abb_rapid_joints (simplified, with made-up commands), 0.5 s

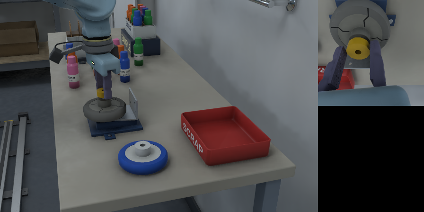R joints 51 21 66 109 -43 76 -11, 477 2 95, 0 0 -100, -22 98 0, 38. Torso joints 372. Camera 387 -813 435, 24 87 -43, 96 -27 0
MoveAbsJ [51.2,21.2,65.9,108.6,-43.0,75.7,-10.7], v10, fine, tool0;
g_MoveTo 38.0;
Set_torso [372.4];

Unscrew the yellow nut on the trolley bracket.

MoveAbsJ [39.1,18.5,48.8,105.4,-36.6,74.3,45.1], v150, fine, tool0;
